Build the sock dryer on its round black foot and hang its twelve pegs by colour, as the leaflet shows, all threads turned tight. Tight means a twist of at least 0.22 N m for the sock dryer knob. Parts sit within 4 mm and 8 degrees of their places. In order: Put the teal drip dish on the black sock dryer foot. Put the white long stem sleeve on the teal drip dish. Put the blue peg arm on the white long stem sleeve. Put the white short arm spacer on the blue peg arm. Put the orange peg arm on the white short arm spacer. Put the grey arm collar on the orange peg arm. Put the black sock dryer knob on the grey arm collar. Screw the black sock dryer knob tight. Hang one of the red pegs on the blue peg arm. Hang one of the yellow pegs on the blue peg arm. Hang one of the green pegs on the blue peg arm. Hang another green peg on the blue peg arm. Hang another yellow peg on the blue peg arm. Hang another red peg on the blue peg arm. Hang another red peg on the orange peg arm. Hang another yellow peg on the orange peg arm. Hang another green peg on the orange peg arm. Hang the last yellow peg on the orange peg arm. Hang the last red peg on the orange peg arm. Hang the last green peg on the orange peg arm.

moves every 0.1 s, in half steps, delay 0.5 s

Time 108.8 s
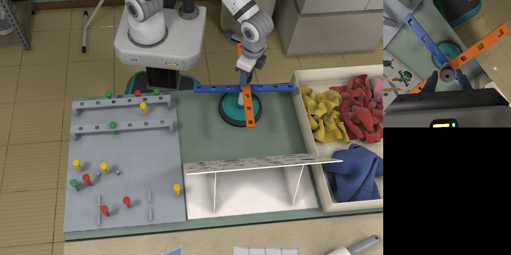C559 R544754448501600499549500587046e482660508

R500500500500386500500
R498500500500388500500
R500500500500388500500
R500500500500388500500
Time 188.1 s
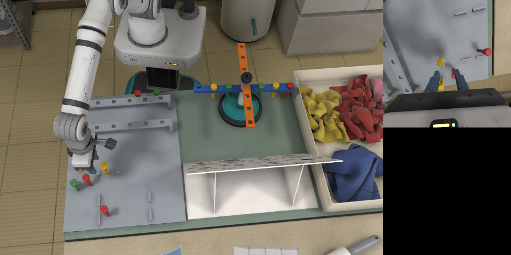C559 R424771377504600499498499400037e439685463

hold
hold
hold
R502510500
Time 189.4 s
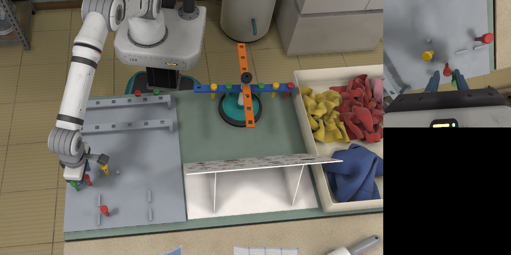C559 R416780371500600499492499400037e437692458

hold
hold
hold
hold
hold
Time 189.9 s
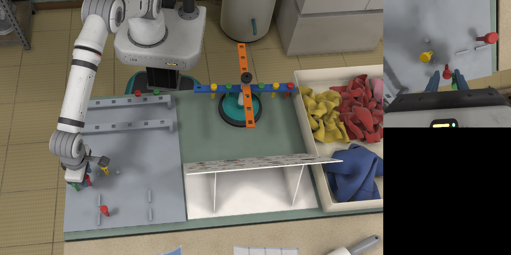C559 R416783371500600499492499400037e436693457

hold
hold
R506484502500504500500
R516470502500508500500
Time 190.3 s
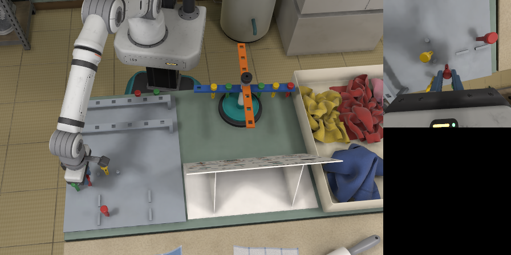C559 R416783371500600499492499400021e436693457

R544456501500520500500
R570452503500530500500
R586448505500538500500
R590448511500540500500
R588454519500540500500
R584458531500540500500
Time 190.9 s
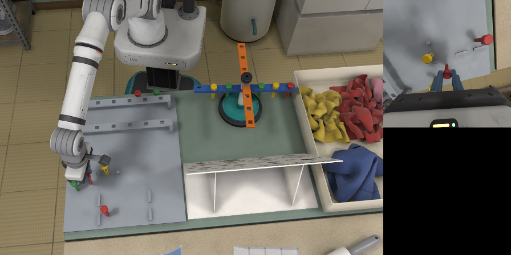C559 R418779372500600499488499401021e437691458

R579466549500542498500
R575472565500542498500
R573476571500540498500
R575476571502540500500
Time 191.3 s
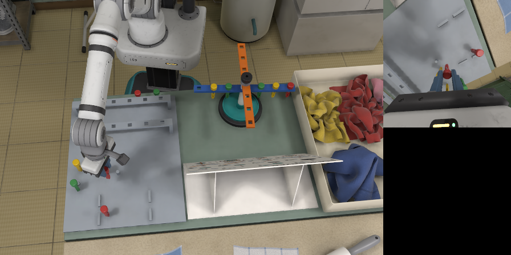C559 R436769373499600499463499407021e445685461

R577476571502540500500
R577474569502542500500
R577472569500542498500
R577474569500540498500
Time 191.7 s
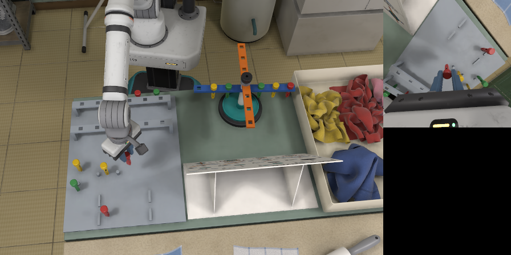C559 R452762383500600498437499422021e453676471

R575476571500540498500
R571476573502540500500
R567476577502542500500
R565478579500542500500
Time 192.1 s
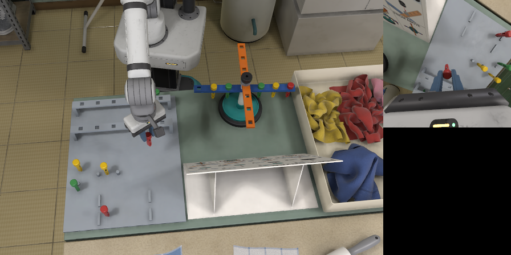C559 R467757397499600499418499443021e459667483

R561480583500540498500
R557480585500540498500
R555482587502540498500
R553482587502540500500
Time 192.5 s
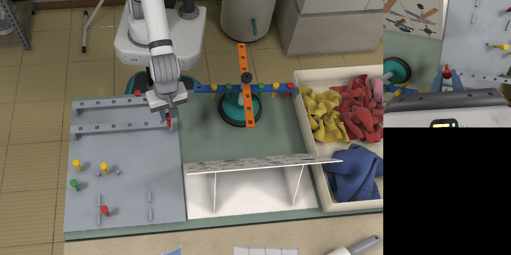C559 R482753412500600499405499469021e463661495

R549484581502538500500
R541488571500532498500
R527500548500522498500
R514512526502512500500
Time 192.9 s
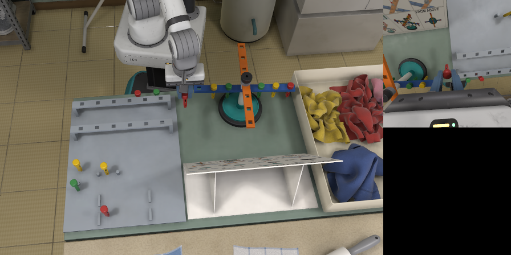C559 R495749429500600498400500497021e464656509

R506512508502504500500
R502506502
hold
hold
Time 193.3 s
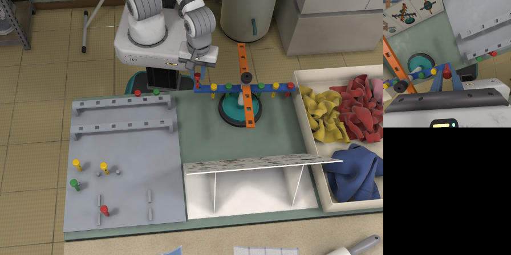C559 R504746445500600498402501522021e463654520

hold
hold
hold
R500510500
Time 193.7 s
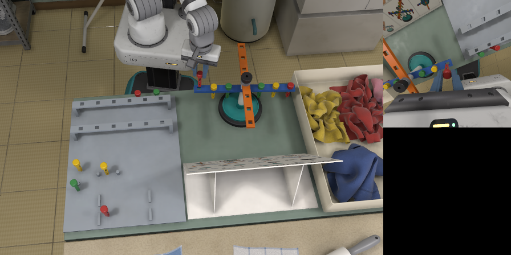C559 R505748447500600499403501525021e463653522

R500520500
R498526500
R500528500
R500536500
R500544500
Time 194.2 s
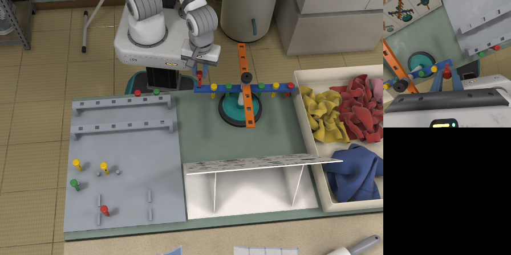C559 R505748446500600499403501525021e463653522

R500550500
R500548500
R500538500
R500524500
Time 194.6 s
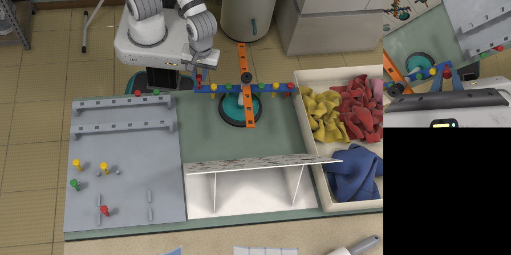C559 R505753446500600499403501525021e464654520

hold
R500504500
hold
hold
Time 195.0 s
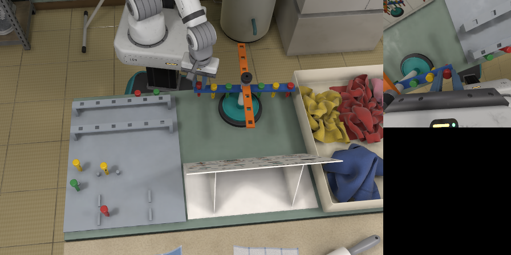C559 R505763446500600499403501525021e466655516

R500500500500500500512
hold
hold
hold
hold
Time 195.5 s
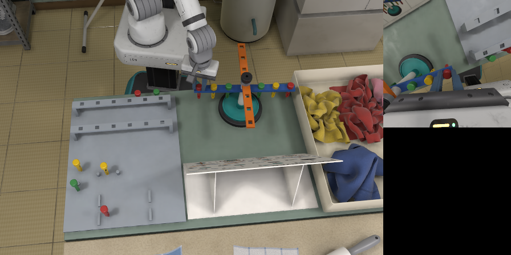C559 R505765446500600499403501525021e467655514

hold
R500486500
R498470496
R488450484496498502500
R474442466494498502504
R455458439492496502500
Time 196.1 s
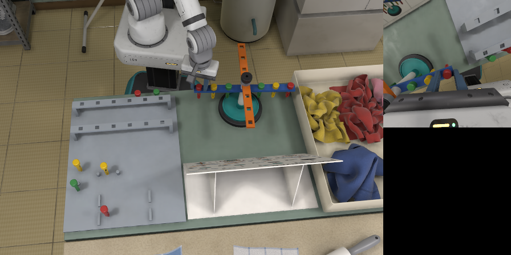C559 R505765446500600499403501525033e467655514

R439486417494496502500
R433512405494494502500
R433522403492494502500
R433526407492496502500
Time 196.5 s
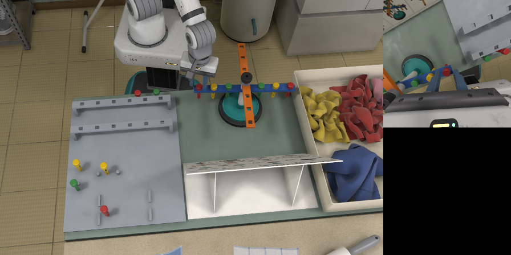C559 R504758444500600497403500524033e465655516

R433526405492496502500
R433526405492496502500
R431524405492496502500
R433522405492496502500
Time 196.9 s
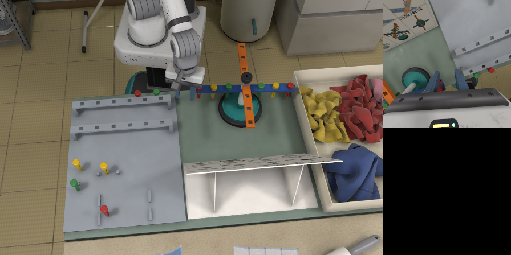C559 R492756428499600493402500520037e464656511

R433522403492496502500
R433520405492496502500
R431518405492496500500
R431516403492496500500
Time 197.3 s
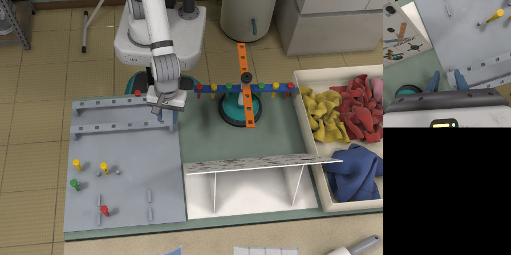C559 R478761409498599488402500518037e463660498

R431514403492496502500
R433512403492494502500
R433510405492494502500
R431512405492496500500
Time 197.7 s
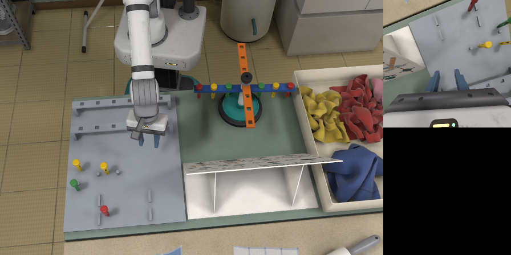C559 R464765390497599484401500515037e460666484

R431512407492496500500
R437512415492496502500
R447512429
R467516452496498500500
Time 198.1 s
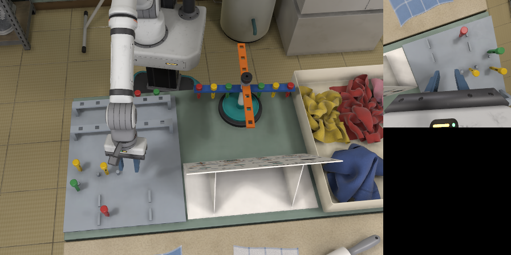C559 R450768370498598479401500511037e454676471

R486520476
R496512492
R500504498
hold
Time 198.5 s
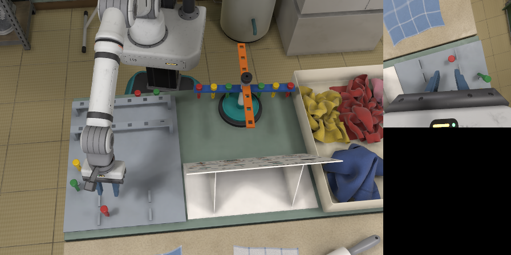C559 R436770352497597475400500509037e448689458

hold
hold
hold
R498510498
